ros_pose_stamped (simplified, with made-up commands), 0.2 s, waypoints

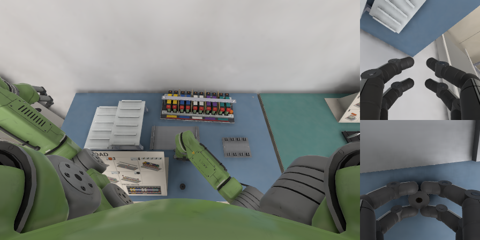R 297 -24 7, 0 0 -100, -9 -100 0, 2, tips 19 -9 130, 18 9 131, -18 7 130, -18 -11 130. L 399 520 384, 38 32 -87, -65 76 0, 17, tips 18 16 146, 18 -17 147, -18 -17 146, -18 16 146. Base. Head 0 62. Camera 96 1 825, 47 0 -88, 0 -100 0
right_pose: {position: {x: 0.2967, y: -0.0236, z: 0.0074}, orientation: {x: 0.999, y: -0.046, z: 0.000, w: 0.001}}
right_gripper: {position: 0.0023}
right_thumb: {thumb_x: 0.0188, thumb_y: -0.0094, thumb_z: 0.1295}
right_index: {index_x: 0.0184, index_y: 0.0090, index_z: 0.1306}
right_middle: {middle_x: -0.0184, middle_y: 0.0073, middle_z: 0.1297}
right_ring: {ring_x: -0.0184, ring_y: -0.0105, ring_z: 0.1304}
left_pose: {position: {x: 0.3991, y: 0.5203, z: 0.3835}, orientation: {x: -0.333, y: 0.907, z: 0.088, w: 0.242}}
left_gripper: {position: 0.0169}
left_thumb: {thumb_x: 0.0181, thumb_y: 0.0163, thumb_z: 0.1464}
left_index: {index_x: 0.0184, index_y: -0.0165, index_z: 0.1467}
left_middle: {middle_x: -0.0184, middle_y: -0.0166, middle_z: 0.1464}
left_ring: {ring_x: -0.0184, ring_y: 0.0160, ring_z: 0.1461}
base: {forward: 0.0000, left: 0.0000, turn_left: 0.000}
head: {pan: 0.000, tilt: 1.082}

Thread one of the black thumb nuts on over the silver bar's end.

right_pose: {position: {x: 0.3056, y: -0.0328, z: 0.0330}, orientation: {x: 0.999, y: -0.042, z: -0.001, w: 0.002}}
right_gripper: {position: 0.0000}
right_thumb: {thumb_x: 0.0179, thumb_y: -0.0094, thumb_z: 0.1295}
right_index: {index_x: 0.0184, index_y: 0.0040, index_z: 0.1276}
right_middle: {middle_x: -0.0184, middle_y: 0.0063, middle_z: 0.1287}
right_ring: {ring_x: -0.0184, ring_y: -0.0045, ring_z: 0.1284}
left_pose: {position: {x: 0.3992, y: 0.5204, z: 0.3835}, orientation: {x: -0.333, y: 0.907, z: 0.088, w: 0.242}}
left_gripper: {position: 0.0170}
left_thumb: {thumb_x: 0.0181, thumb_y: 0.0158, thumb_z: 0.1465}
left_index: {index_x: 0.0184, index_y: -0.0166, index_z: 0.1466}
left_middle: {middle_x: -0.0184, middle_y: -0.0167, middle_z: 0.1463}
left_ring: {ring_x: -0.0184, ring_y: 0.0160, ring_z: 0.1460}
head: {pan: 0.003, tilt: 1.081}
